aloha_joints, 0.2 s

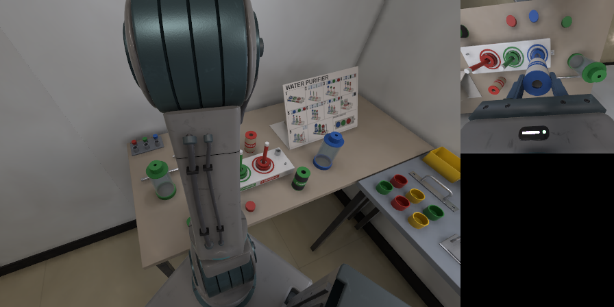R joints 33 4 -12 126 1 50 -15, 316 -250 1109, -1 0 -100, 50 87 -1, 50. Torso joints 601. Base. Head -52 49. Camera -29 88 1610, 40 -52 -75, -79 -61 0
[0.574, 0.074, -0.206, 2.194, 0.011, 0.876, -0.263, 0.45, 0.601, 0.000, 0.000, 0.000, -0.910, 0.855]

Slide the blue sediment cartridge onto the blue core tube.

[0.574, 0.079, -0.206, 2.202, 0.012, 0.859, -0.264, 0.41, 0.601, 0.000, 0.000, 0.000, -0.908, 0.855]
